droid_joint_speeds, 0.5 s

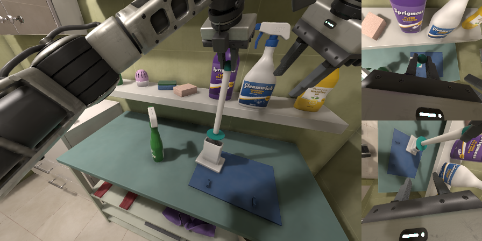R joints 150 52 -116 107 -66 83 129, 424 -217 433, 42 8 -90, 88 19 43, 55. L joints 106 -7 -61 54 -109 90 26, 545 -115 442, 47 -32 -82, -56 -83 0, 21. Torso joints 421. Base. Camera 125 6 514, 84 4 -54, 5 -100 0

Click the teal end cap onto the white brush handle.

[0.02, 0.00, 0.01, 0.02, 0.00, 0.01, 0.02, 0.50, 0.07, 0.06, 0.04, 0.10, 0.00, 0.00, 0.06, 1.00, 0.000, 0.000, 0.000, 0.000]
